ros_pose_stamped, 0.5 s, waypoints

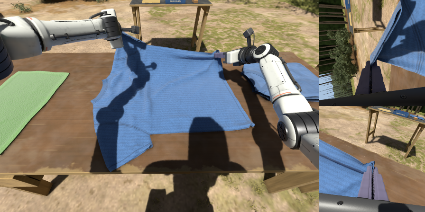R 828 -312 886, 85 28 -45, 33 -94 5, 3. L 846 205 995, 91 18 -37, -35 -14 -93, 3. Base. Head 0 49. Camera 148 0 1246, 66 0 -75, 0 -100 0
right_pose: {position: {x: 0.8277, y: -0.3116, z: 0.8857}, orientation: {x: -0.837, y: -0.158, z: -0.519, w: 0.068}}
right_gripper: {position: 0.0027}
left_pose: {position: {x: 0.8461, y: 0.2048, z: 0.9952}, orientation: {x: -0.656, y: 0.502, z: -0.370, w: 0.424}}
left_gripper: {position: 0.0027}
base: {forward: 0.0000, left: 0.0000, turn_left: 0.000}
head: {pan: 0.000, tilt: 0.850}

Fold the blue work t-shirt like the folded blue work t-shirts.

right_pose: {position: {x: 0.8485, y: -0.3116, z: 0.8723}, orientation: {x: -0.842, y: -0.108, z: -0.525, w: 0.066}}
right_gripper: {position: 0.0000}
left_pose: {position: {x: 0.8727, y: 0.2065, z: 0.9775}, orientation: {x: -0.648, y: 0.487, z: -0.408, w: 0.420}}
left_gripper: {position: 0.0000}
